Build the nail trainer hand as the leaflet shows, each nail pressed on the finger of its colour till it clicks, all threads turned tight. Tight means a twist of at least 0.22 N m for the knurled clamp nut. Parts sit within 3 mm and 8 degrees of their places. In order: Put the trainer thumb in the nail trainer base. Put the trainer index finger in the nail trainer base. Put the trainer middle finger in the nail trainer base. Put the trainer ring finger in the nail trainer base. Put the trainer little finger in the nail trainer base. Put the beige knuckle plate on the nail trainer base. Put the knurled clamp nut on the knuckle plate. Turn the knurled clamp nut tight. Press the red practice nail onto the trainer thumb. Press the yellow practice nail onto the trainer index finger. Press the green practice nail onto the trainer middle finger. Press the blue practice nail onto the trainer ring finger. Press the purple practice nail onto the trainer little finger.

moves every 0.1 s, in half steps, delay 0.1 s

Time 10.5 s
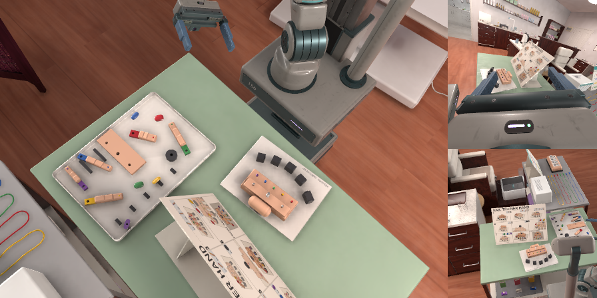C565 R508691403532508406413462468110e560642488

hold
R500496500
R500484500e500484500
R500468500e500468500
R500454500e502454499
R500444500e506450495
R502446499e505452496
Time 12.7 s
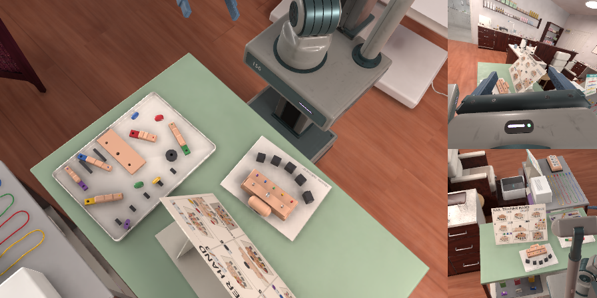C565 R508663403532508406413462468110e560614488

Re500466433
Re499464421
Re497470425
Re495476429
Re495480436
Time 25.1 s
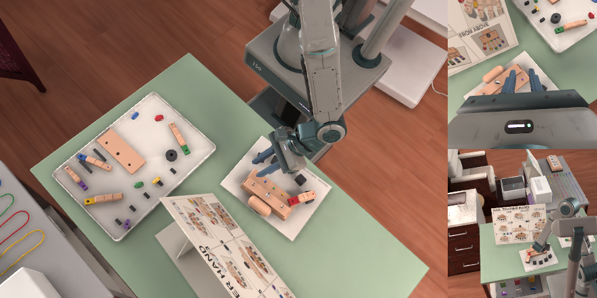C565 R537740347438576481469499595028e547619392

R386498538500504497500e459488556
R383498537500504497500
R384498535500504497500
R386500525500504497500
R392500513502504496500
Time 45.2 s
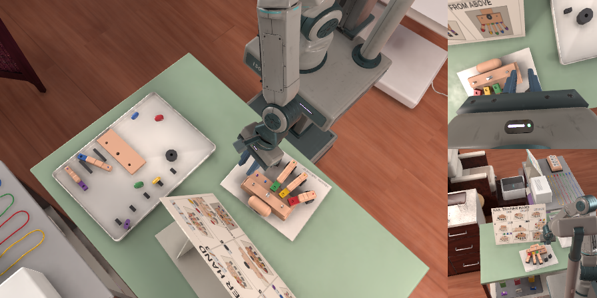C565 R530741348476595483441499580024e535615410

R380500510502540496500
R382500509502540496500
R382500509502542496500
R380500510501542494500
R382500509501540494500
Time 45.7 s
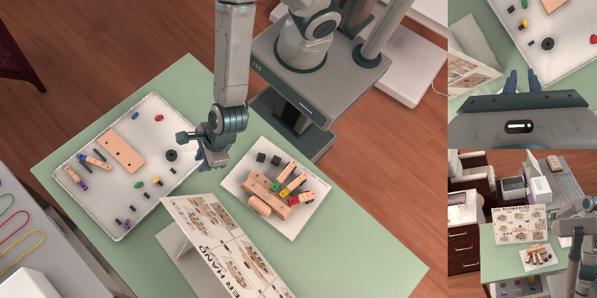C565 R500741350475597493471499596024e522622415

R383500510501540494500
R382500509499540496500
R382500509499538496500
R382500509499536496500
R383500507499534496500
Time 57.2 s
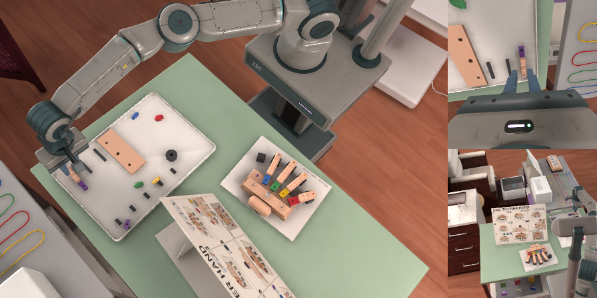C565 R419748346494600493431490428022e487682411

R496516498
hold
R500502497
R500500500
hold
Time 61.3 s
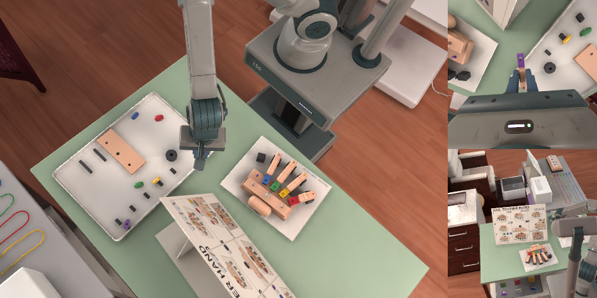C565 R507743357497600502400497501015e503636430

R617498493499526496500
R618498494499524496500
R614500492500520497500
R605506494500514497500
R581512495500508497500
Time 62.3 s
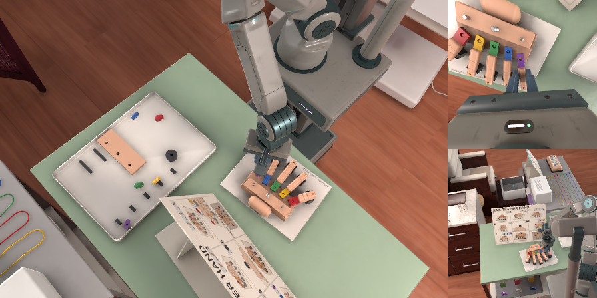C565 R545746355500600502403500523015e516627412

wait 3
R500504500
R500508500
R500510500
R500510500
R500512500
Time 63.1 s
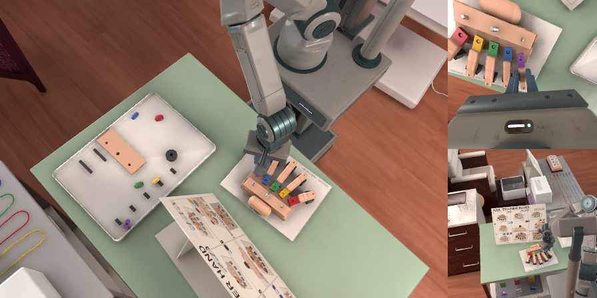C565 R545748355500600502403500523015e516628411

R500514500
R500514500
R500514500
hold
hold
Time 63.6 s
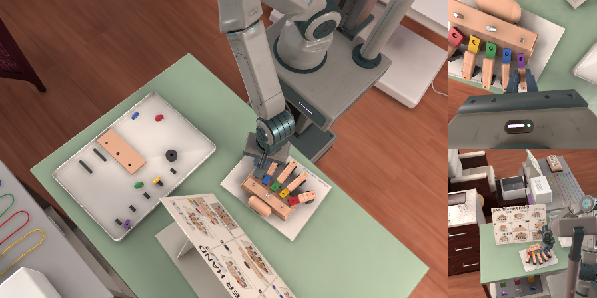C565 R545751355500600502403500523015e515630408

hold
R500502500500500500510
R500502500500500500505
hold
hold
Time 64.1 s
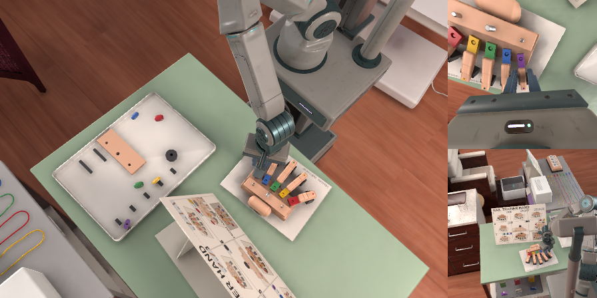C565 R545752355500600502403499523020e515630408

hold
hold
R498478501e499492516
R491458502498498501500e502482533
R465446504494492502500
R435452506491484502500
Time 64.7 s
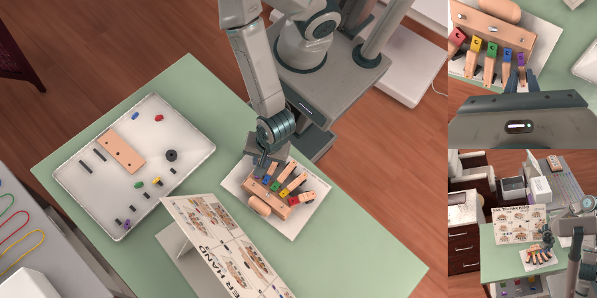C565 R544748355500600501403499523020e515628411

R407468509487476502500
R392488513484472502500
R390498513483468500500
R391500511483466500500
R396500511481466502500
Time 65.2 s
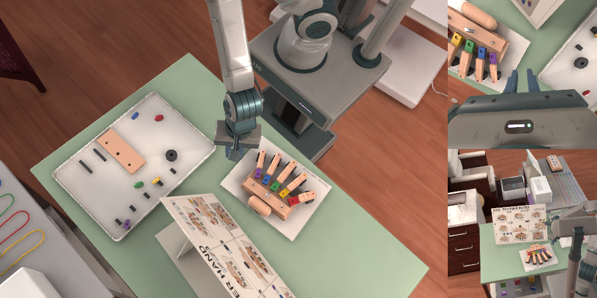C565 R523741357500600490400500503020e509628431

R400500510480466500500
R403498510480466497500
R406498511482466496500
R408500511482466496500
R410500510482464496500
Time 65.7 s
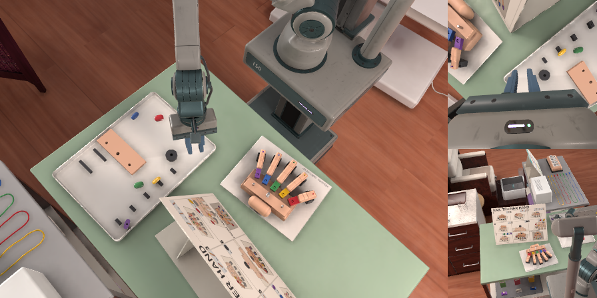C565 R498741359507597475404500473020e497644452

R407500512482464493500
R404498512484466492500
R402498513484466492500
R401500514486466491500
R398500514486466491500
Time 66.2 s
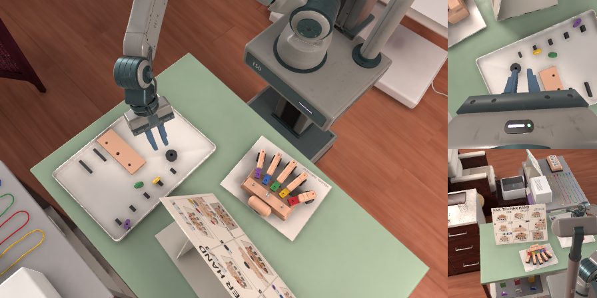C565 R474740362523591466416501446020e488667463

R397504512487468490500
R404518512488474491500
R417534512492480493500
R446542508
R472540503500496500500
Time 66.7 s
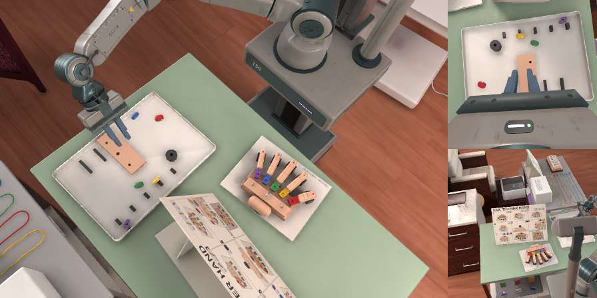C565 R450743365540584464432501427020e482686454

R493528500
R498516501
hold
R500504500
hold
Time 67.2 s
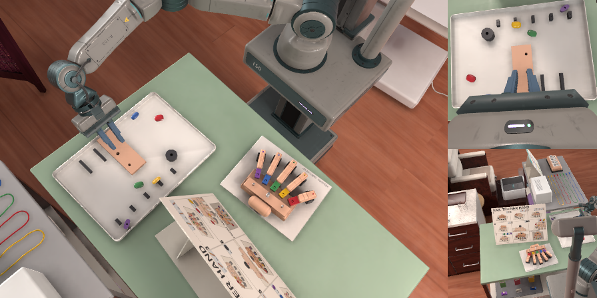C565 R447749365541584465433501426020e481690451

hold
hold
R512508489500498500540
R522516479500498500540
R524528475500498500539
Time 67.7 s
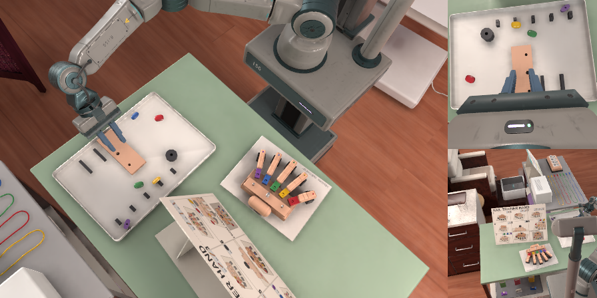C565 R448751364541584465434501425043e481690451

R518532481
R512532489
R505524494
R502514499
hold
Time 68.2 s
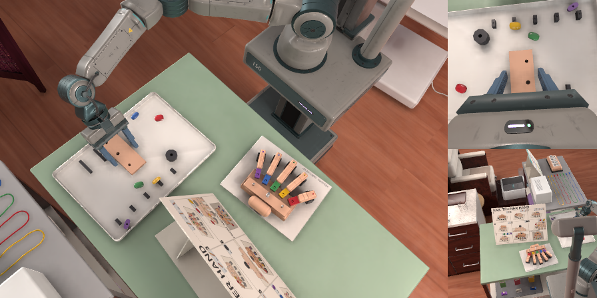C565 R451757360541584465434501425066e481694450

hold
hold
R500500500500500500460
R500500500500500500460
R500500500498500501460
R500500500500500500490
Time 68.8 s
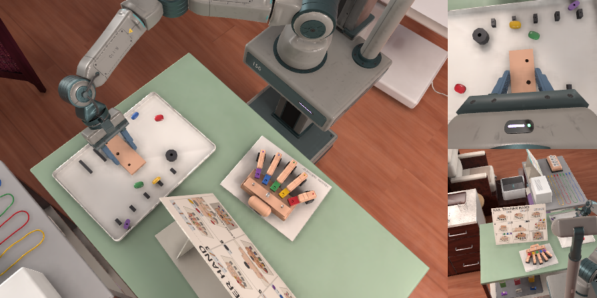C565 R451758361541584465434501425053e481694450

R500500500500500500490
R499500498500500500490
hold
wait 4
R500478500
R504454499
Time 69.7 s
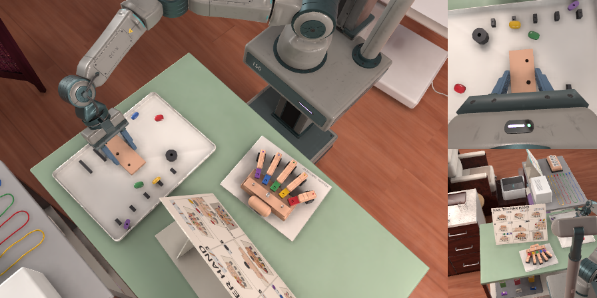C565 R451758361541584465434500425053e481694450

R522430499
R546424495
R574438489500498500500
R596464485
R610484483
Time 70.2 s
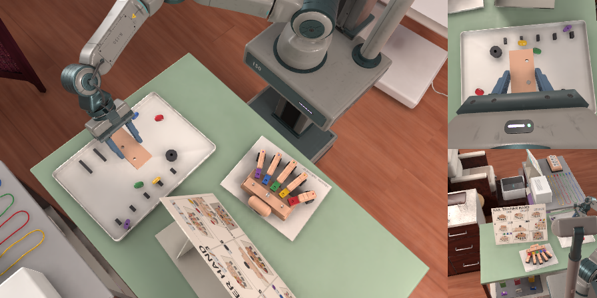C565 R459743360540585465434500425053e482684455

R611490482500498497500
R611490482500496497500
R612492479
R612492476
R611494475500498500500
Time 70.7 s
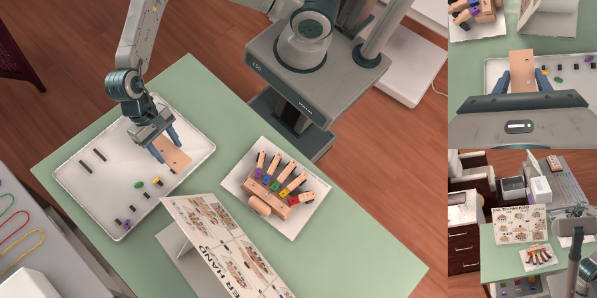C565 R487740356541585466436501423053e484677460

R610494470500496500500
R609492469
R608492464499498498500e500478463
R607492463499498498500e500480453
R603492458
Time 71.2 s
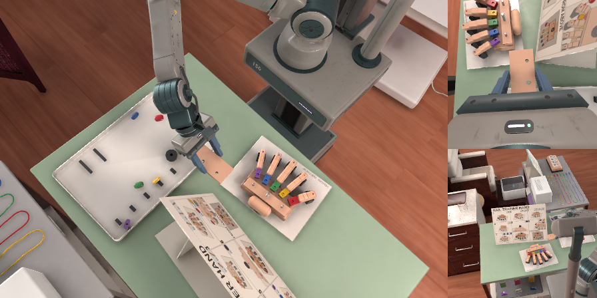C565 R514739349542585467437501422053e485670454

R602492453500496500500
R603492451
R601494452
R598496454
R589498459500498500500
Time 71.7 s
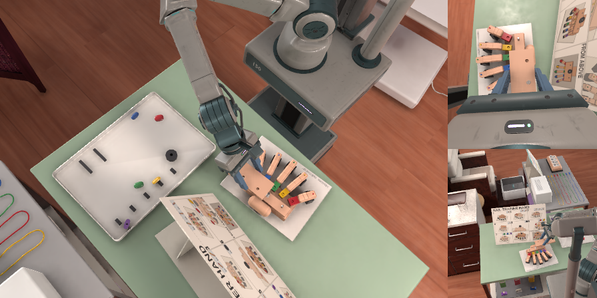C565 R540737337542585468439501421053e487663436

R568506467
R542514479
R518514491
R506510498
R500506500
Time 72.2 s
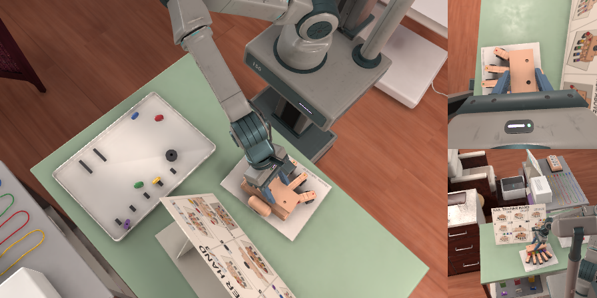C565 R555739331543585468439501421053e490659422

R500504500
hold
hold
hold
R500506500
R499510498498500501500
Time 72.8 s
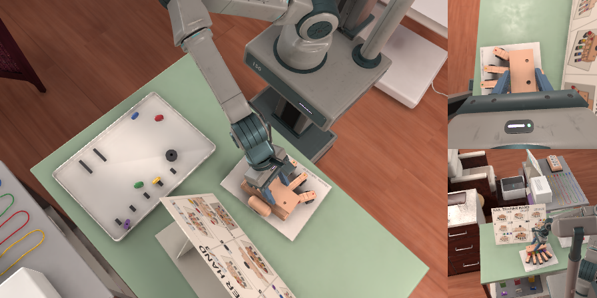C565 R555740330543585468439501421053e490659421

R499514498
R500512500
R501512502
R500514500
R500516500
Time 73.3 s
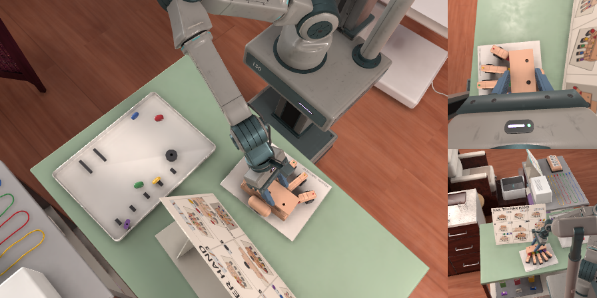C565 R555743330542585468439500421053e490660420

R498516501
R500514500
R500512500
R500512500
R500508500
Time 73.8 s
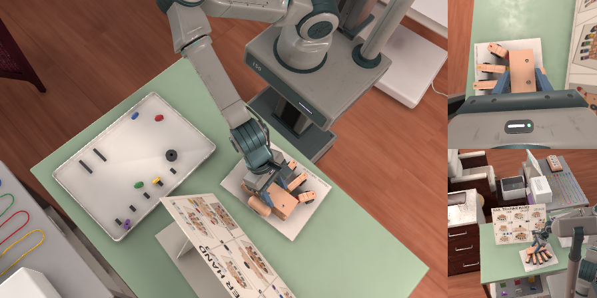C565 R555747330542585468439500421053e490661419

R500504500
hold
R500504500
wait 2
R500506500503500500510
R500506500503500500505
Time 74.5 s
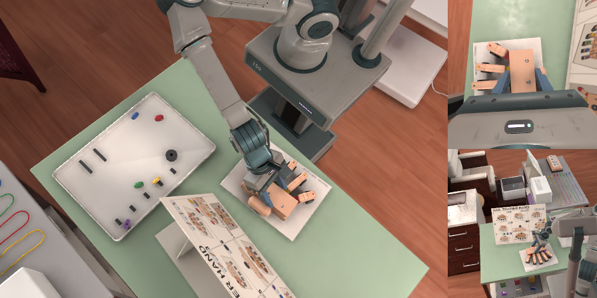C565 R555748330542585467439499421053e490661419

hold
R500504500502500499500
hold
hold
R498484501
R491466504
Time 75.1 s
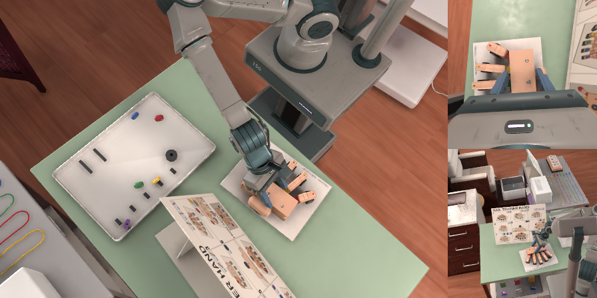C565 R555748330542585467439499421058e490661419

R462460516504502505500
R430472533507506510500
R405488543512508513500
R396498548515508516500
R393502550517508520500
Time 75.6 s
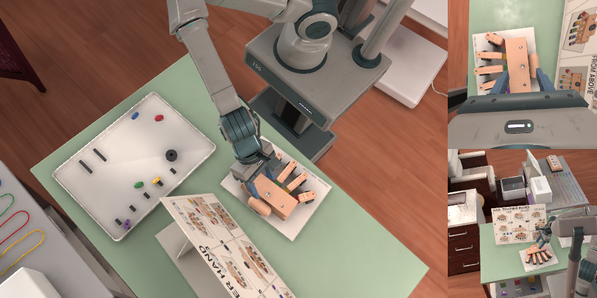C565 R543741336536588470437500423058e490657429

R391504551520510520500
R391504551520510520500
R393504550520510520500
R393502550521510522500
R394502552521510522500
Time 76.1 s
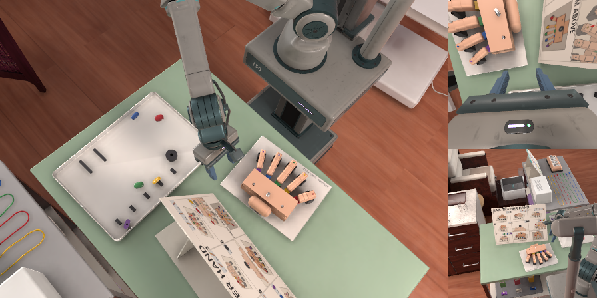C565 R516742348519597482431500428058e492650438

R394502552520510520500
R394504552519510516500
R400514547517508512500
R413526540514506512500
R442536529
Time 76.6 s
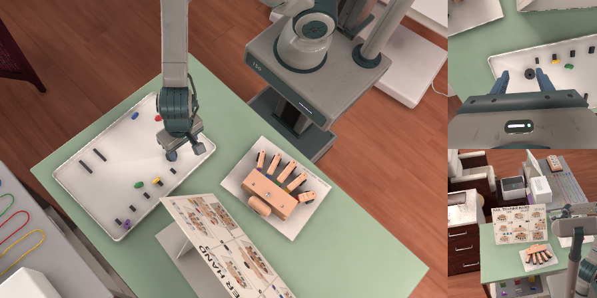C565 R489743360503600498425501434058e494647441

R471536514e487522500
R491528504501500502500e489520498
R497516500
R500506500
R500504500
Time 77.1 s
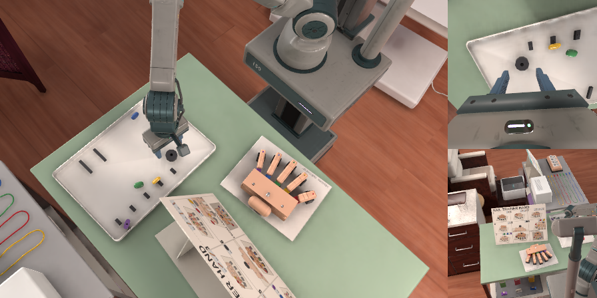C565 R481750364500600501424501435058e492651441

hold
hold
hold
R507518492500500500488
R510538487
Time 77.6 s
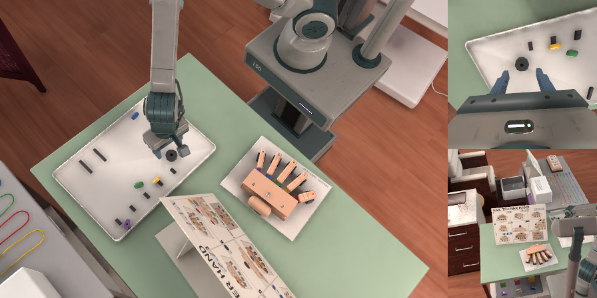C565 R481751364499600501424500435058e492651441

R510544487
R505534494
R502518499
R500508500
hold
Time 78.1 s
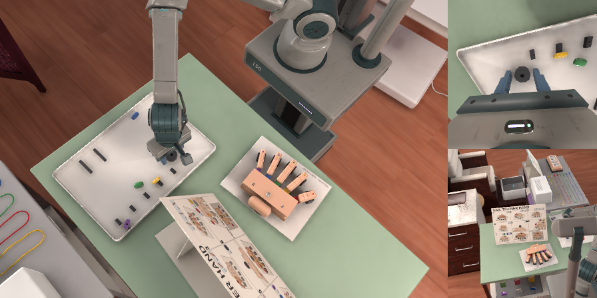C565 R483759362500600501424501435046e490655437

hold
R500500500500500500460
R500500500500500500460
R500500500500500500464
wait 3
R502478499
